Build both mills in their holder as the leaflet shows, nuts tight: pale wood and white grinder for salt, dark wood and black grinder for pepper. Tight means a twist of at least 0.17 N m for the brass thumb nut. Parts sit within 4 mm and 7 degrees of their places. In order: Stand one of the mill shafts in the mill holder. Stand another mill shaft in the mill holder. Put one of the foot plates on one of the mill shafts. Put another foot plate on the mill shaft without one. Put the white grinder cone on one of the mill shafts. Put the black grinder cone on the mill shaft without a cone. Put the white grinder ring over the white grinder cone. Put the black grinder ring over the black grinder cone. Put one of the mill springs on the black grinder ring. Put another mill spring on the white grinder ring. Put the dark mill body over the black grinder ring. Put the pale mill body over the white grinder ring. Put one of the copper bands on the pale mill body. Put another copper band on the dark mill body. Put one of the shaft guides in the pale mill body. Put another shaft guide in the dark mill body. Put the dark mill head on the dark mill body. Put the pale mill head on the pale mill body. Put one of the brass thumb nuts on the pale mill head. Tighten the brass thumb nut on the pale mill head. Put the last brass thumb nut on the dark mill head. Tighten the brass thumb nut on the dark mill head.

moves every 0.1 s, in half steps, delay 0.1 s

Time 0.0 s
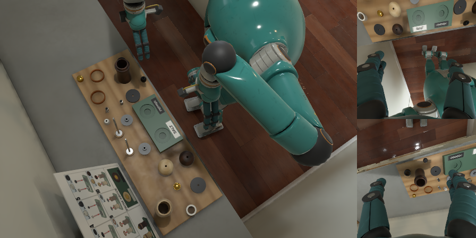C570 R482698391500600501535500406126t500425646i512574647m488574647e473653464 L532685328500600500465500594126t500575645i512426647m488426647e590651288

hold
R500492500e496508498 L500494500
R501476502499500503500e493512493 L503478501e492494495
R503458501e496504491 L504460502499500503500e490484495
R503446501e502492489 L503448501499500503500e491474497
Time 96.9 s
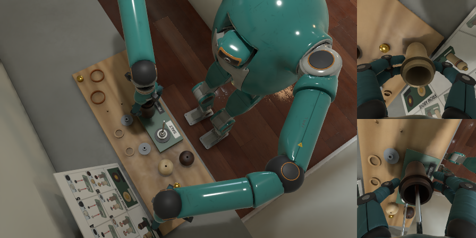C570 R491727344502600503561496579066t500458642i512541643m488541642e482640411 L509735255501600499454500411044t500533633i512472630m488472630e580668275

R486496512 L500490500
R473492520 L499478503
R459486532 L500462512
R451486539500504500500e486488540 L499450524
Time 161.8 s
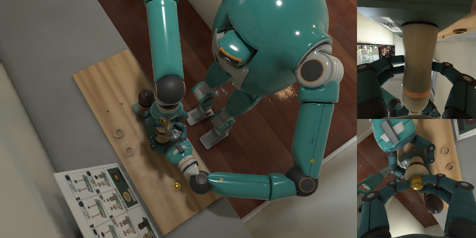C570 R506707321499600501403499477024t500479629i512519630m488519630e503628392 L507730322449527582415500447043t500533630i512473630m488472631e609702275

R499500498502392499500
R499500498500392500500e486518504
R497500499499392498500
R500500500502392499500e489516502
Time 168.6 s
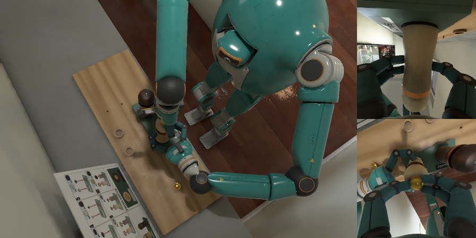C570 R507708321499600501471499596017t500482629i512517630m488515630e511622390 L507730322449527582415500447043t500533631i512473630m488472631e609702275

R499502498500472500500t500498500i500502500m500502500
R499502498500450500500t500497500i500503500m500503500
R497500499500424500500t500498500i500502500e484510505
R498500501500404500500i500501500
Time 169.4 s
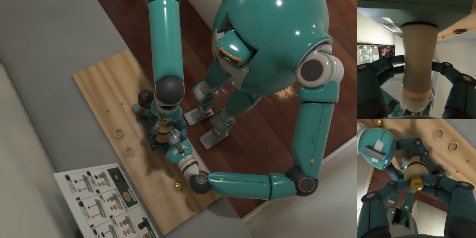C570 R506708321499600501402499519024t500478629i512519630m488519630e503628392 L507730322449527582415501447043t500533631i512473630m488472631e609702275

R500500500500392500500e483518504
R497500499500390500500
R499500498502390499500
R499502498502392499500e488520500
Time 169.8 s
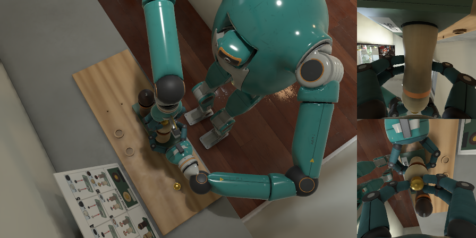C570 R506708321499600500420500440023t500479629i512519630m488519630e499633393 L507730322449527582415500447043t500533631i512473630m488472631e609702275

R499502498500392500500
R500500500500392500500
R500500500502392499500e491516501
R499500498502390499500
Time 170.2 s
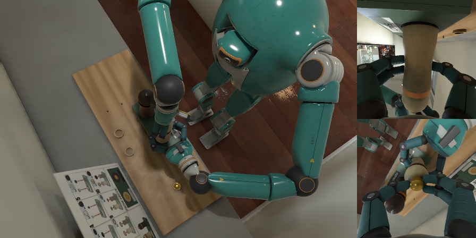C570 R506708321499600501489501401023t500479629i512519630m488519630e497636393 L507730322449527582415500447043t500533631i512473630m488472631e609702275

R501500497500392500500
R502502499500390500500e494514502
R500502500500392500500
R502500499500392500500
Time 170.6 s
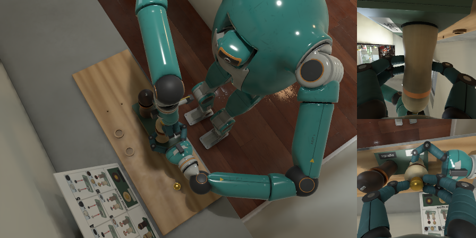C570 R506708320499600501565501424023t500479629i512519630m488519630e495640393 L507730322449527582415500447043t500533631i512473630m488472631e609702275

R500502500502390499500e494514499
R500500500503392501500
R500500500500392500500m500501501
R502500499500390500500e496510501
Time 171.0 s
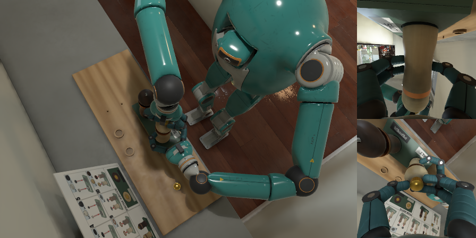C570 R506708321499600501599501486023t500479629i512519630m488519630e494642393 L507730322449527582415501447043t500533631i512473630m488472631e609702275

R500500500500392500500
R500500500500390500500
R500500500500390500500t500500501e498510501
R500500500500392500500
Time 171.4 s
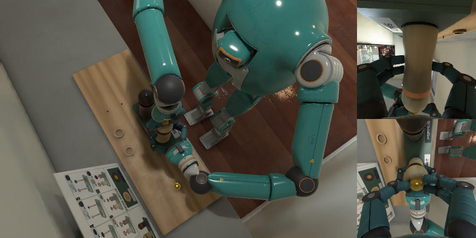C570 R507708320500600500577500563023t500479629i512519630m488520631e493646393 L507730322449527582415500447043t500533631i512473630m488472631e609702275

R500500500500392500500
R499506503503398501500e497510499
R500500500501436502500
R500500500500476500500t500500499
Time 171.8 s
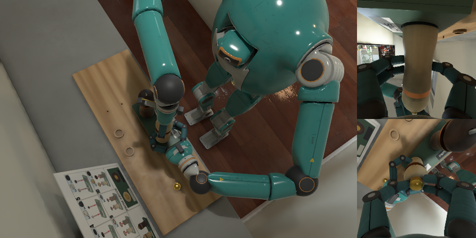C570 R506708321499600501503499600024t500479630i512519630m488520631e493647393 L507730322449527582415501447043t500533631i512473630m488472631e609702275

hold
hold
R500498500500502500500i500496501m500496500 Lt500490496
R502496499500504500500m500495500
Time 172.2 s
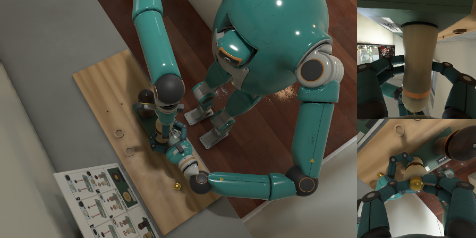C570 R507708321499600501498499600024t500479630i512519630m488520631e492648394 L507730322449527582415500447043t500533631i512473630m488472631e609702275

R502496499500510500500i500495500m500495500
R500498500500518500500i500495500m500495500
R500500500500536500500i500497500m500495500
R500500500500558500500i500500499m500495500
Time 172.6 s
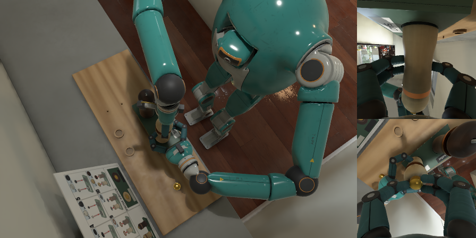C570 R507707321499600501505499600019t500479630i512515631m488514631e493647393 L507730322449527582415500447043t500533630i512473630m488472631e609702275

R499500498500580500500t500503499i500498499m500499499e503488501
R499500498500598500500t500507497i500495497m500497497
R499500498500606500500t500510495i500492496m500495496
R499500498498608501500t500510495i500491496m500493496e503486501
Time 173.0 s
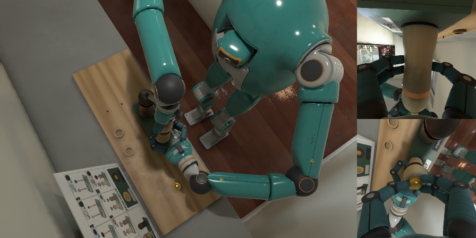C570 R507707321500600501567499574017t500480629i512515631m488512631e493645393 L507730322449527582415501447043t500533630i512473630m488472631e609702275

R499500498498608501500t500510495i500489495m500492496
R498500501500608500500
R498500501500608500500e506486498
R499502498500608500500
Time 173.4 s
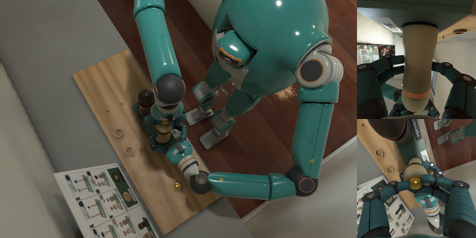C570 R507707321500600501599500513016t500480629i512515631m488512631e494644393 L507730322449527582415500447043t500533630i512473630m488472631e609702275

R500502500498606501500e506484498
R498502501498608501500
R498502501500608500500e507484500
R500502500500608500500
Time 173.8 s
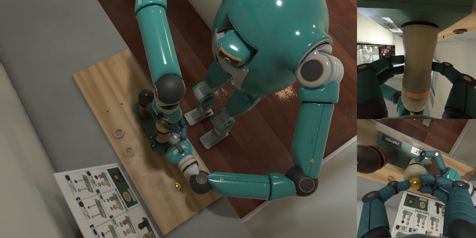C570 R507707320499600500577501436016t500480629i512515631m488512631e495640393 L507730322449527582415500447043t500533630i512473630m488472631e609702275

R500502500501608502500
R501502502500608500500e509480499
R501502502500606500500
R499502503500606500500
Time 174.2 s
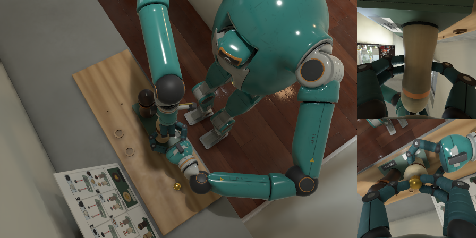C570 R506707320499600500497500400016t500480629i512515631m488512630e497635393 L507730322449527582415500447043t500533630i512473630m488472631e609702275

R500502500500608500500e512482497
R500502500502608499500
R503502501502608499500e517480494
R501502502500608500500
